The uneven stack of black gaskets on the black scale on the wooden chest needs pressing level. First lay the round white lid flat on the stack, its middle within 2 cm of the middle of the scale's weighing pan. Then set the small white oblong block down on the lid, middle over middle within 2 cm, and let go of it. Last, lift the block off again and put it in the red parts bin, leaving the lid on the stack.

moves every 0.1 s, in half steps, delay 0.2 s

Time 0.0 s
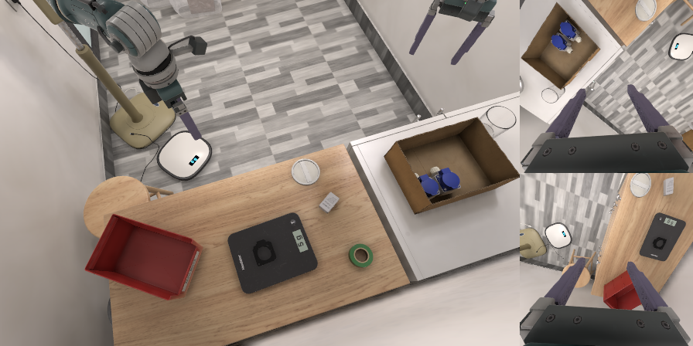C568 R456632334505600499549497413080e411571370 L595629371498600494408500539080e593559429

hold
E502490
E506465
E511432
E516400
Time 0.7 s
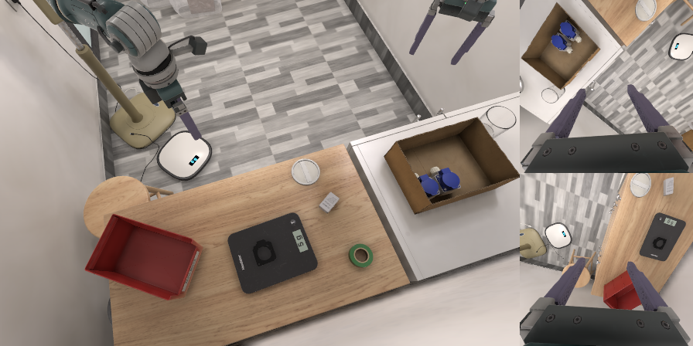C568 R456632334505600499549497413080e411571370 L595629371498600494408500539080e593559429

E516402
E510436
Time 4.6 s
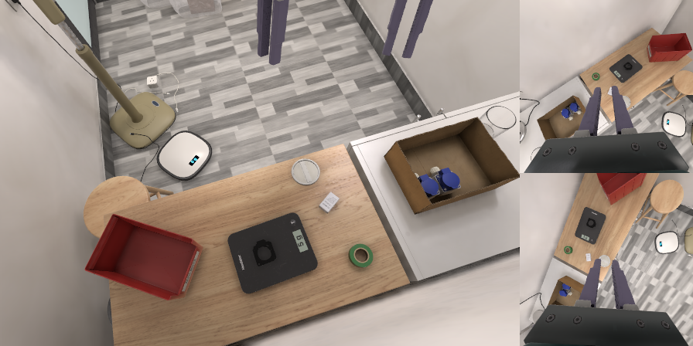C568 R502591338490595472434515574020e455532335 L552589334484575436403501525020e586569417

R530476502498434520500 L478478482490498504500
R524478502498446518500 L484482486
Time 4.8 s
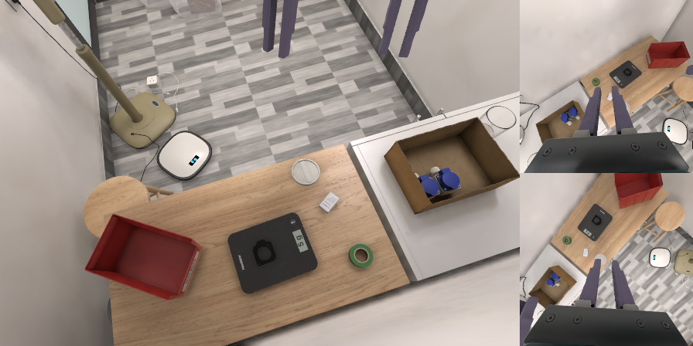C568 R505588338491595470418510556020e459529336 L549586332484572433403501524020e584570414

R518484502500460512500e514498504 L488488490496500502500
R510492500500478506500e508504502
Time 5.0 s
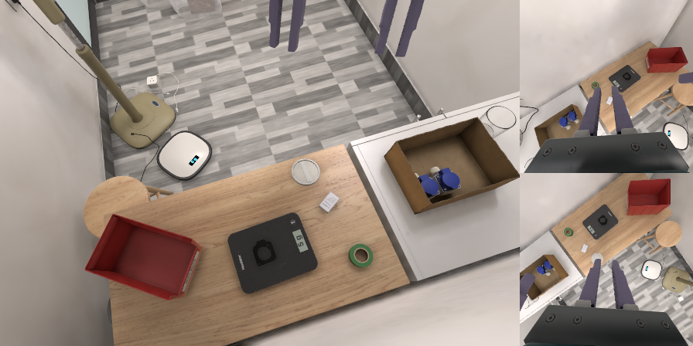C568 R508586338491594467407504536020e462524337 L547584330484570430403500523020e583571412

R504498500 L498500498498500500500
hold
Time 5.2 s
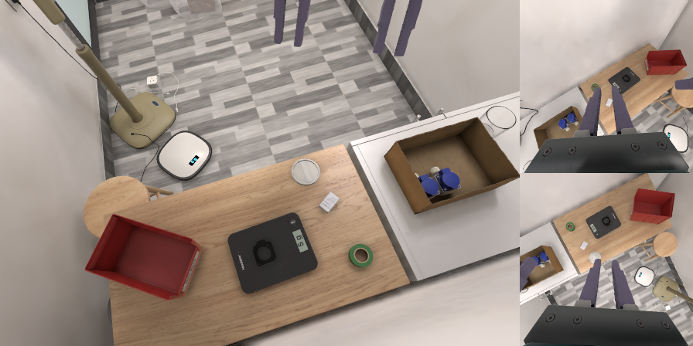C568 R510584338492594466403500525020e464523337 L546583329483569430403500524020e582571411

L500500500
hold
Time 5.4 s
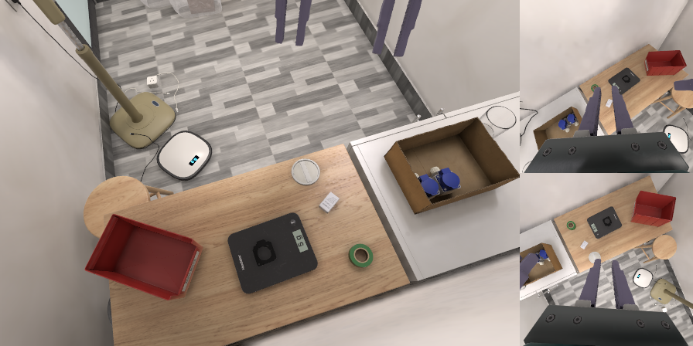C568 R510584338492594466403500523020e464523337 L546583329483569429403500523020e582571411

R500502500 L500500500
R500506500e498506500 L500506500e498508500
R500514500e500512500 L500514500e498516500
R500522500e500520500 L500522500e500524500
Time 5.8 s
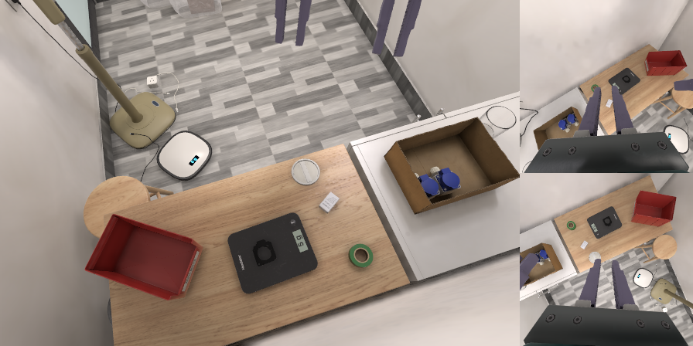C568 R510584338492594466403500523020e464523337 L546583329483569429403500523020e582572411

R500528500e500528500 L500528500e500528500
R500534500e500536500 L500534500e500536500
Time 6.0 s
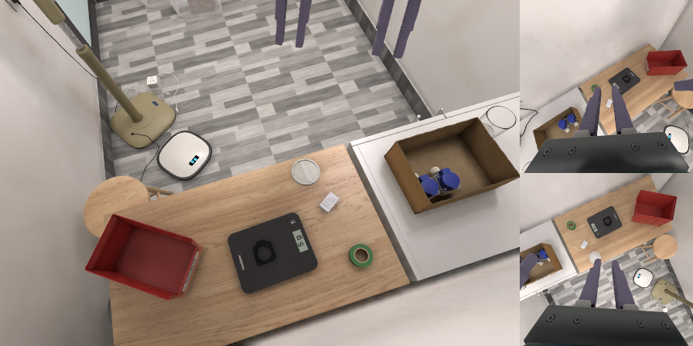C568 R510585338492594466403500523020e464525337 L546585329483569429403500523020e582573411

R500542500e500542500 L500542500e500542500
R500548500e500548500 L500550500e500546502
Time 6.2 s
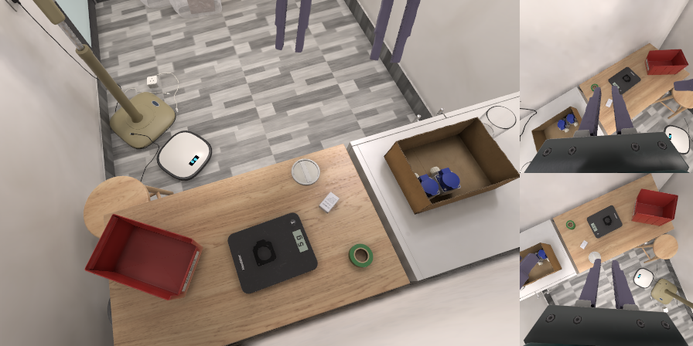C568 R510588338492594466403500523020e464527337 L546587329483569429403500523020e582576411

R500556500e500552500 L500556500e500548506
R500554500e500550500 L500554500e500548506
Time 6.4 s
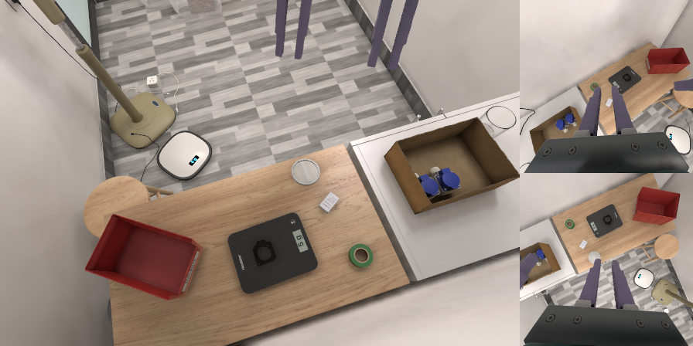C568 R510592338492594466403500523020e464531337 L546591329483569429403500523020e581579411

R500548500e500546500 L500548500e500546502
R500544500e498544500 L500544500e500546500
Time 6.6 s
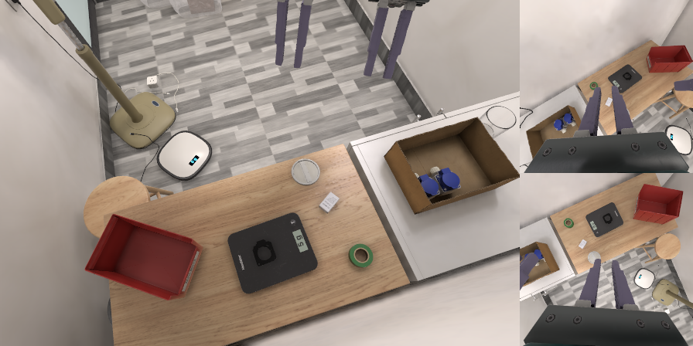C568 R510597338492594466403500523020e464536337 L546597329483569429403500523020e581584412

R500544500e498544500 L500544500e500546500
R500544500e500544500 L500544500e500546500
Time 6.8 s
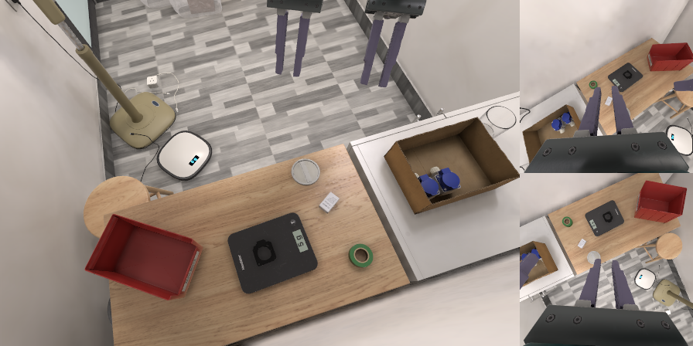C568 R510602338492594466403500523020e464541337 L546602329483569429403500523020e581589412

R500546500e500546500 L500546500e500546500
R500546500e500548500 L500546500e500546502
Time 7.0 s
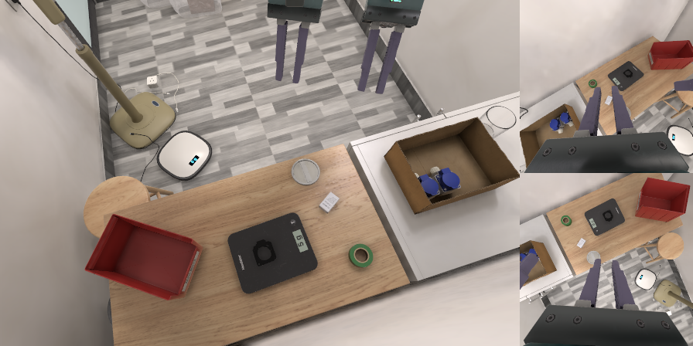C568 R510607338492594466403500523020e464545337 L546606329483569429403500523020e581593412

R500544500e500546500 L500544500e500544500
R500542500e498542500 L500542500e500544500
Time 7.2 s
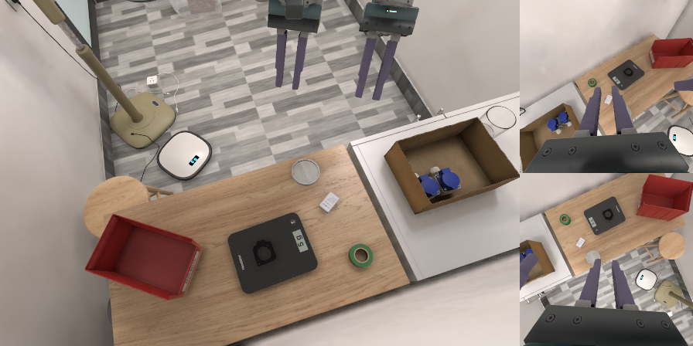C568 R510611338492594466403500523020e464550337 L546611329483569429403500523020e581598412

R500542500e498542500 L500542500e500544498
R500546500e500544500 L500544500e500544500
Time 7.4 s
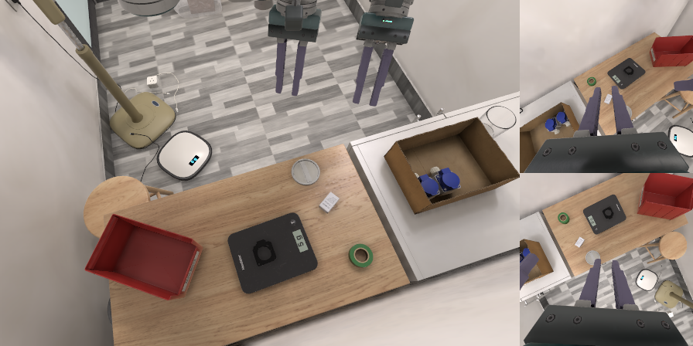C568 R510615338492594466403500523020e464554337 L546614329483569429403500523020e581602412

R500546500e500546500 L500546500e500546502
R500546500e500546500 L500546500e500546502
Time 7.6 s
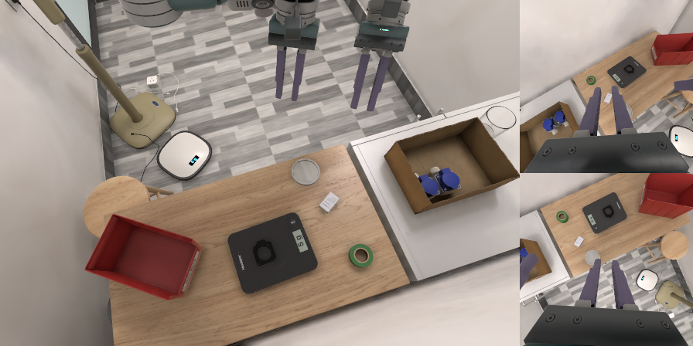C568 R510620338492594466403500523020e464558337 L546619329483569429403500523020e581606412

R500542500e500544500 L500544500e500544500
R500542500e500544500 L500544500e500544500
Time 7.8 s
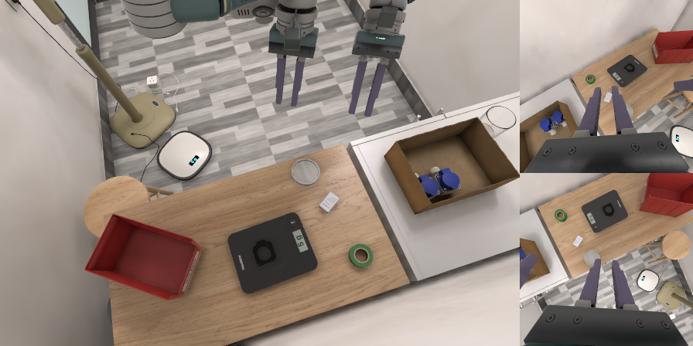C568 R510625338492594466403500523020e464563337 L546624329483569429403500523020e581611412

R500544500e500544500 L500544500e500544500
R500544500e500542500 L500544500e500544500
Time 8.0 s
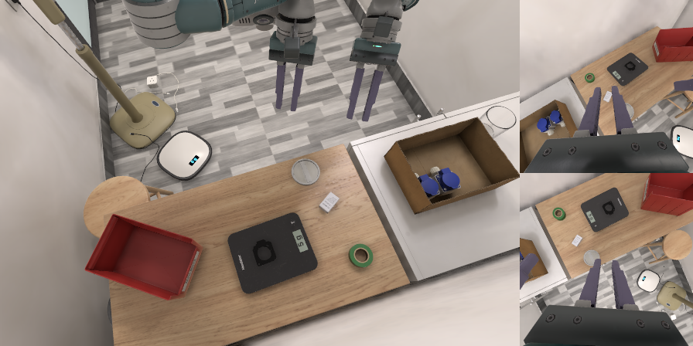C568 R510629338492594466403500523020e464567337 L546628329483569429403500523020e581615412

R500544500e500544500 L500544500e500544500
R500544500e500544500 L500544500e500544500
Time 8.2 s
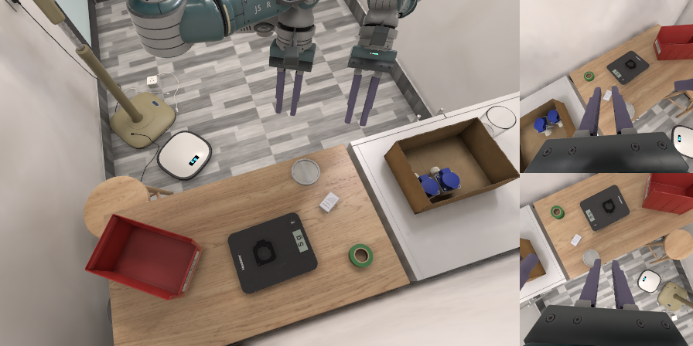C568 R510633338492594466403500523020e464572337 L546632329483569429403500523020e581619412

R500544500e500544500 L500542500e502544500
R500542500e500542500 L500542500e502544498
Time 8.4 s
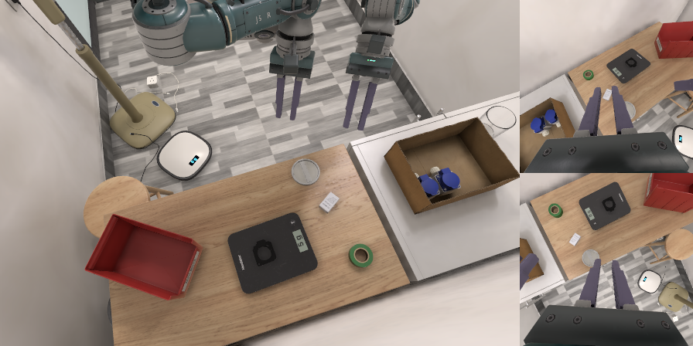C568 R510637338492594466403500523020e464576337 L546637329483569429403500523020e581624412

R500544500e500546500 L500544500e500546500
R500544500e500546500 L500544500e500546500
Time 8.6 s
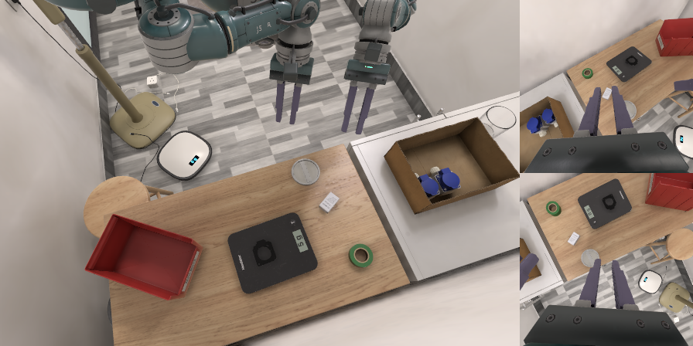C568 R510642338492594466403500523020e464580337 L546641329483569429403500523020e581628412

R500546500e500546500 L500546500e500546502
R500544500e500544500 L500544500e500544500
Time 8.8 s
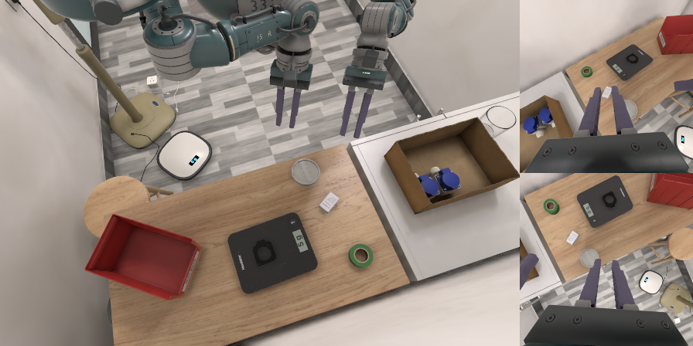C568 R510646338492594466403500523020e464585337 L546645329483569429403500523020e581633412

R500544500e500544500 L500546500e500544500
R500544500e500544500 L500544500e500544500
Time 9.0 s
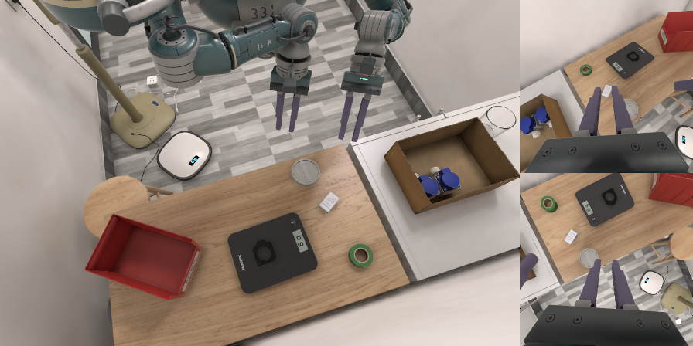C568 R510650338492594466403500523020e464589337 L546650329483569429403500523020e581637412

R500544500e500544500 L500544500e500544500
R500544500e500542500 L500542500e500544500
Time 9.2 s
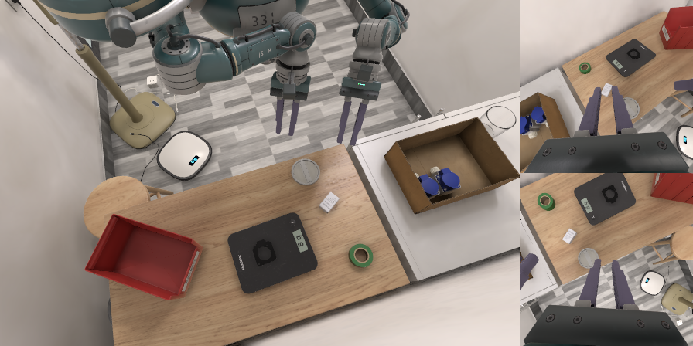C568 R510655338492594466403500523020e464593337 L546654329483569429403500523020e581641412

R500544500e500542500 L500542500e500544500
R500544500e500544500 L500544500e500544500
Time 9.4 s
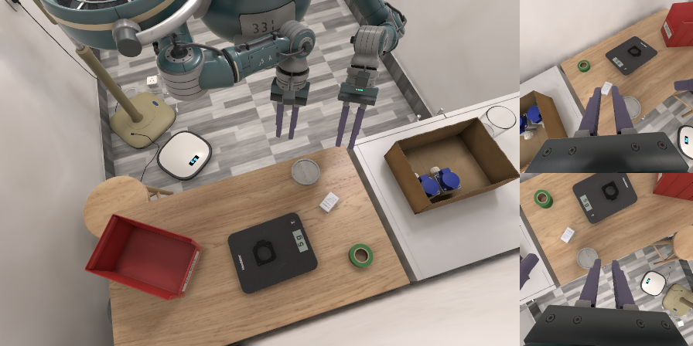C568 R510659338492594466403500523020e464598337 L546658329483569429403500523020e581646412

R500542500e500544500 L500544500e502544500
R500544500e500544500 L500544500e502544500
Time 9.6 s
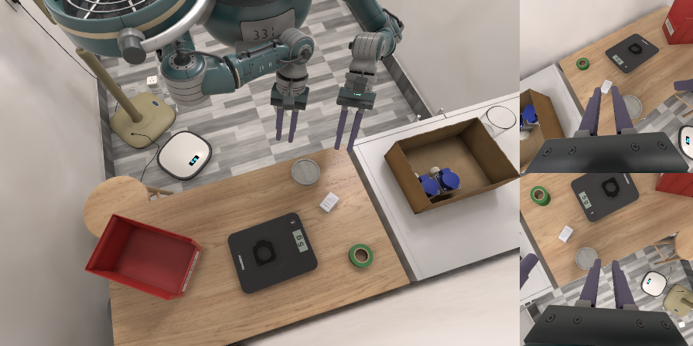C568 R510663338492594466403500523020e464602337 L546663329483569429403500523020e581650412

R500544500e500544500 L500544500e500544500
R500542500e500544500 L500542500e500544500
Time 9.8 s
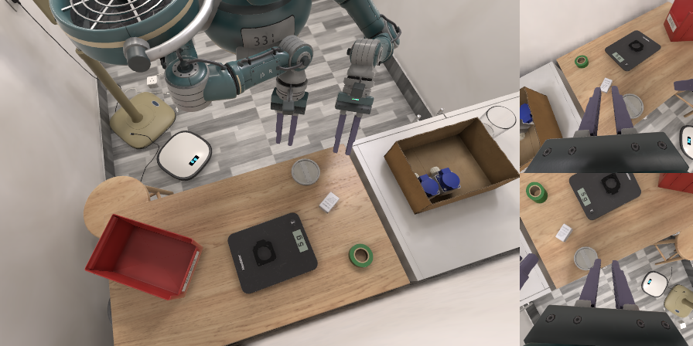C568 R510668338492594466403500523020e464606337 L546667329483569429403500523020e581654412

R500538500e498542500 L500538500e500542498
R500532500e498538500 L500532500e502540494
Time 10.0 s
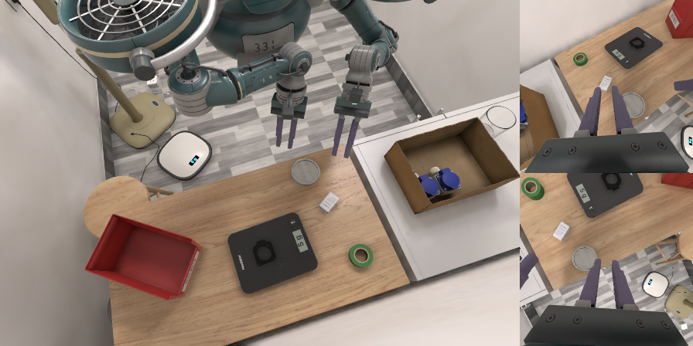C568 R510672338492594466403500523020e464610337 L546671329483569429403500523020e581658412

R500526500e498528500 L500526500e502534494
R500518500e500518500 L500518500e502522496
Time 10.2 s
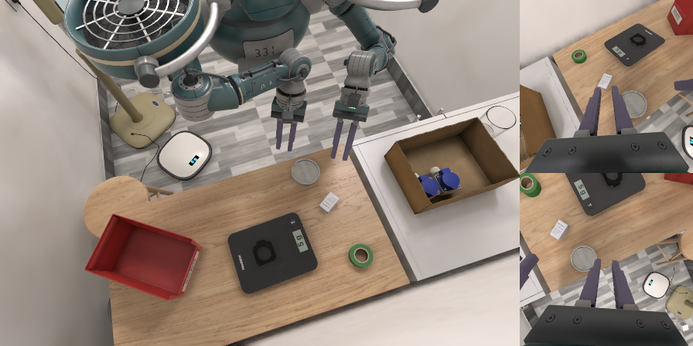C568 R510676338492594466403500523020e464615337 L546675329483569429403500523020e581663412

Re500510500 Le500510500
L500504500
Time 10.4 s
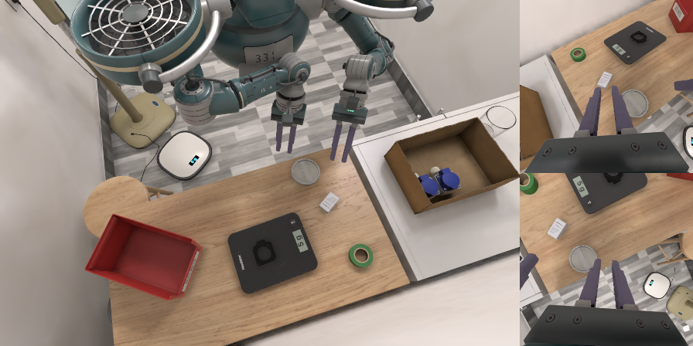C568 R510678338492594466403500523020e464618337 L546678329483569429403500523020e582666411

hold
hold
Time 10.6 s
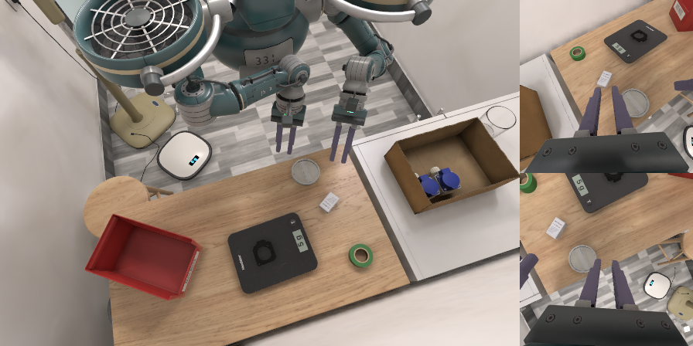C568 R510679338492594466403500523020e464619337 L546679329483569429403500523020e582667411

hold
R500504500 L500502500
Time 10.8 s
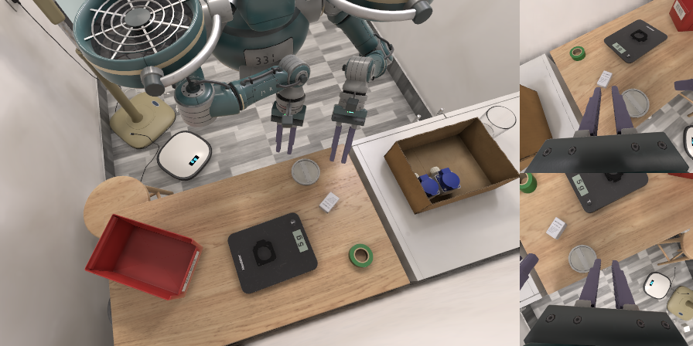C568 R510679338492594466403500523020e464619337 L546679329483569429403500523020e581667411

R500512500e500510500 L500510500e500510500
R500526500e500524500 L500526500e500526500
R500542500e500540500 L500542500e500540502
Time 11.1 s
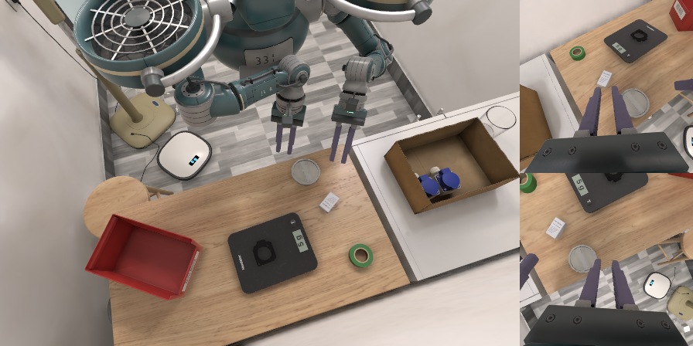C568 R510680338492594466403500523020e464619337 L546679329483569429403500523020e581667411

R500554500e500550500 L500554500e500546506
R500554500e500552500 L500556500e500548506
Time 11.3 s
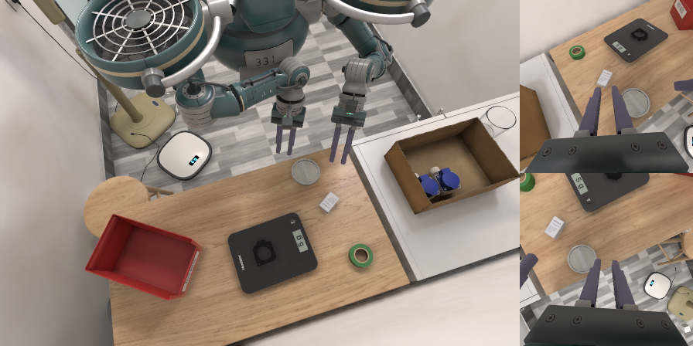C568 R510682338492594466403500523020e464621337 L546681329483569429403500523020e581669411

R500552500e500550500 L500554500e500548504
R500544500e500544500 L500544500e500546500
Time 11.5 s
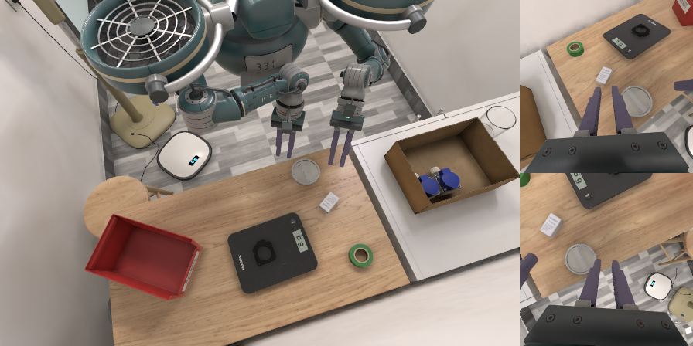C568 R510687338492594466403500523020e464626337 L546686329483569429403500523020e581674411

R500544500e500544500 L500544500e500546500
R500544500e500544500 L500542500e500546500
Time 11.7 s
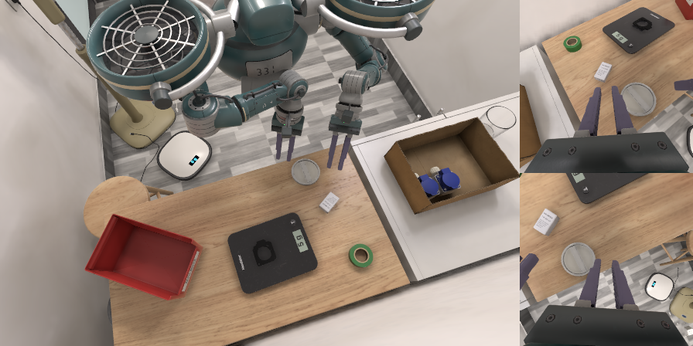C568 R510692338492594466403500523020e464631337 L546692329483569429403500523020e581679412

R500544500e500544500 L500544500e500546500
R500540500e500542500 L500538500e502544496
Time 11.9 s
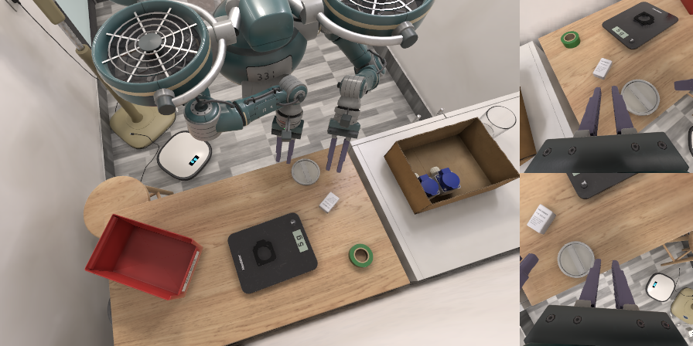C568 R510697338492594466403500523020e464635337 L546696329483569429403500523020e581683412

R500526500e498532500 L500526500e502536492
hold
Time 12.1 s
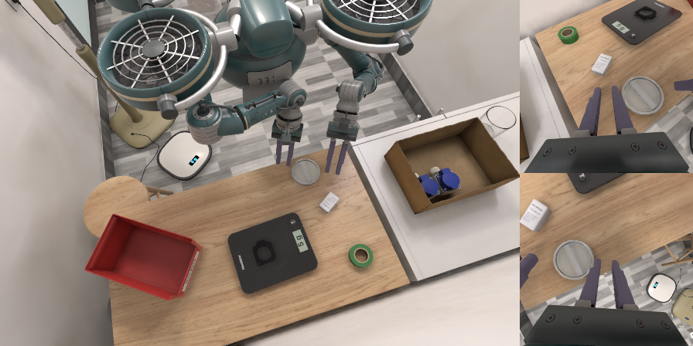C568 R510701338492594466403500523020e464639337 L546700329483569429403500523020e581688412

hold
hold
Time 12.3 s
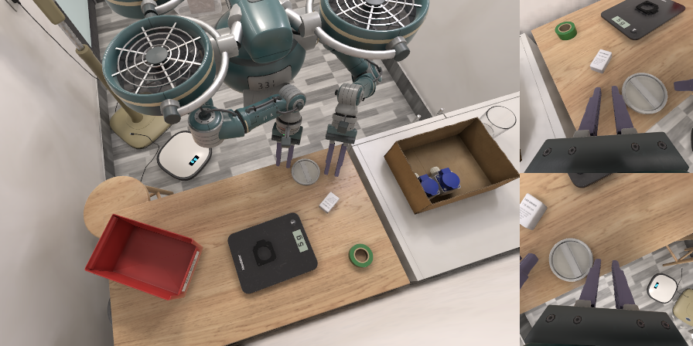C568 R510704338492594466403500523020e464643337 L546703329483569429403500523020e582691411

L500504500
hold
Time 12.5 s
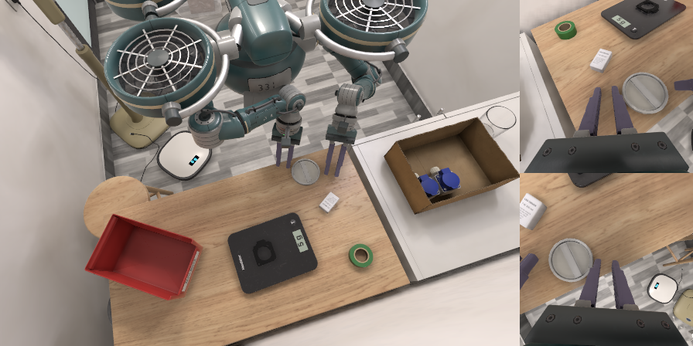C568 R510704338492594466403500523020e464643337 L546703329483569429403500523020e582692411

hold
R500504500 L498504500
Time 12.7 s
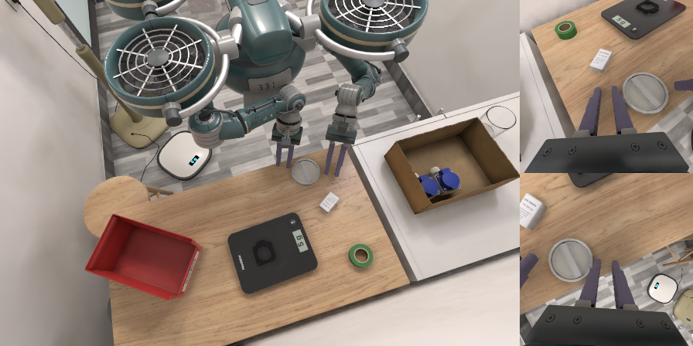C568 R510704338492594466403500523020e464643337 L546703329483569429403500523020e582692411

R500508500 L496506500
R500510498502498500500 L496508500500500502500
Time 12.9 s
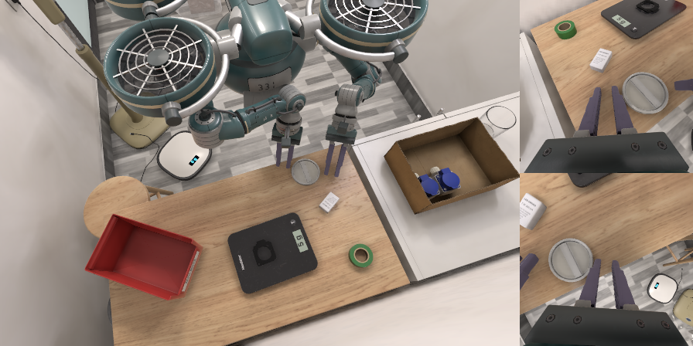C568 R510704338492594466403500523020e464643337 L546704329483569429403500523020e581692411

R500510498 L496510498
R500508498 L496510498
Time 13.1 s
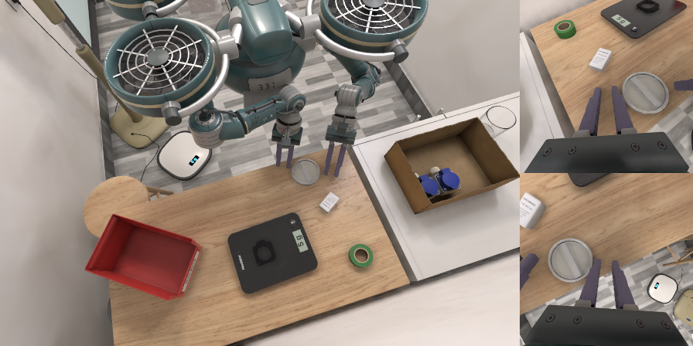C568 R510705338492594466403500523020e464644337 L546704329483569429403500523020e581692411

R498508498 L494510500
R498508498 L496508500
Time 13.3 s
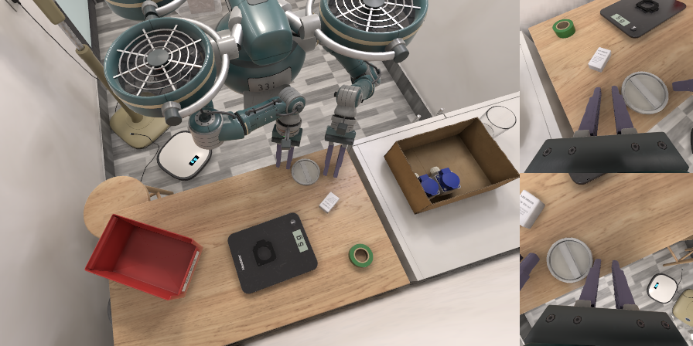C568 R510706338492594466403500523020e464644337 L546705329483569429403500523020e581693411

R500510500 L498508500
R500510500 L500508500
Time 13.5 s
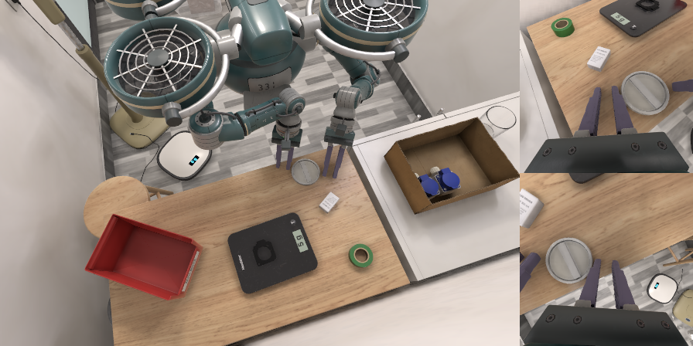C568 R510706338492594466403500523020e463645337 L545706329483569429403500523020e581693412

R500510500 L500510500
R500510500 L500510500
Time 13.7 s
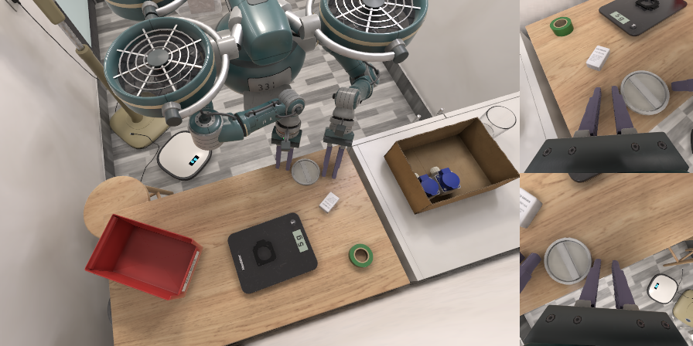C568 R510707338492594466403500523020e463645337 L545707329483569429403500523020e580693412

R500500500 L500500500
hold
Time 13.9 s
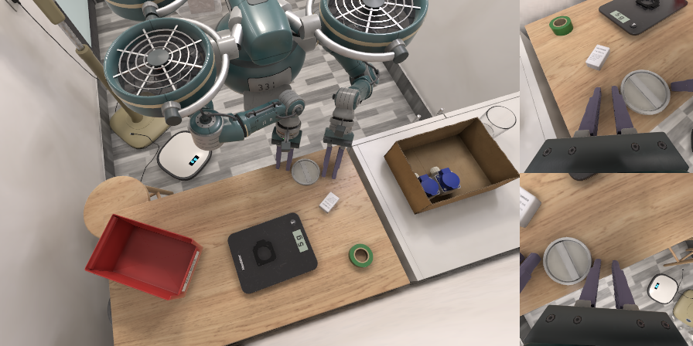C568 R510708338492594466403500523020e463646337 L545707329483568429403500523020e580694412

hold
hold
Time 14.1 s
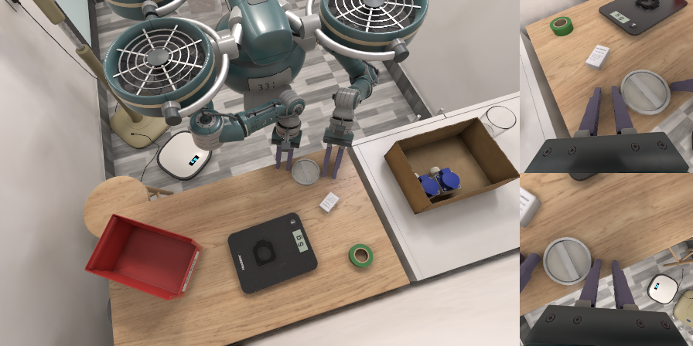C568 R510708338492594466403500523020e463646337 L545707329483568429403500523020e580693413

hold
hold
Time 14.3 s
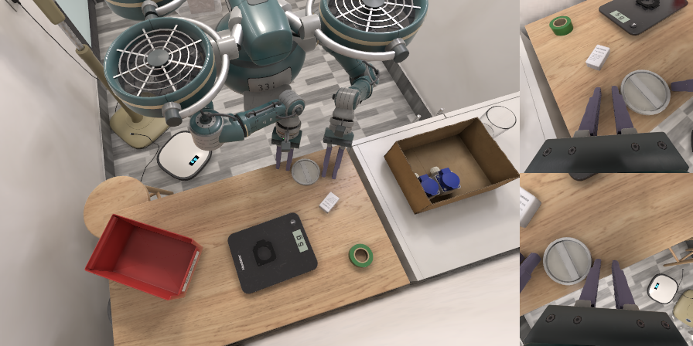C568 R510708338492594466403500523020e463646337 L545707329483569429403500523020e580694412

R504500498 L496500502
R510498498 L490498502
R512498498 L488498502
R510498498 L490498502
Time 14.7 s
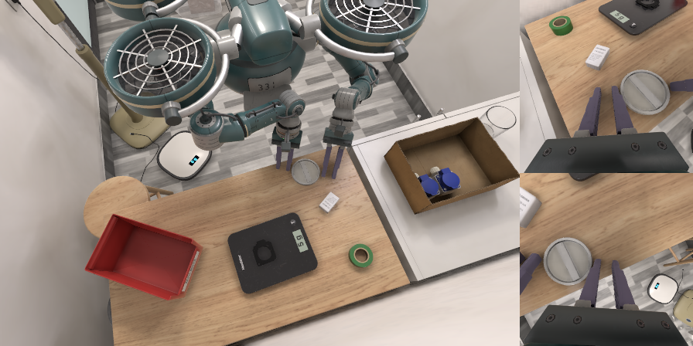C568 R510708338492594466403500523020e464646337 L544707329483569429403500523020e580694412

R506498498 L494498502
R506492498 L494492502
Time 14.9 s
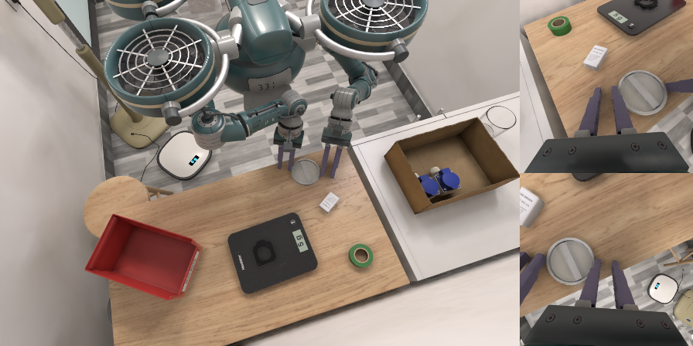C568 R511708337492594467403499523020e465646337 L543707329483569429403500523019e580694412

R504480500 L494480502
R504468500 L494470500
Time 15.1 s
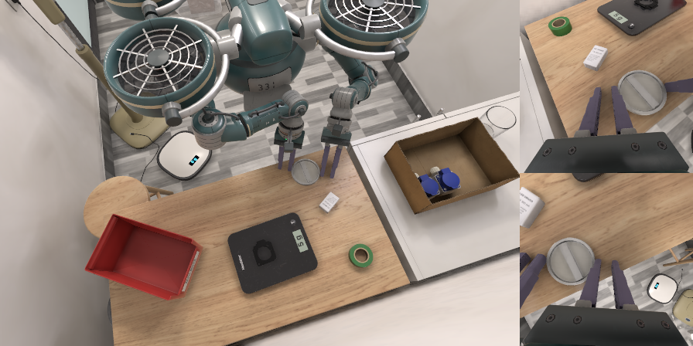C568 R511707337491594467403499523020e465645338 L543707329484569429403500523019e579694411

R504460498e496486500 L494462500
R504462498e498492500 L494462500
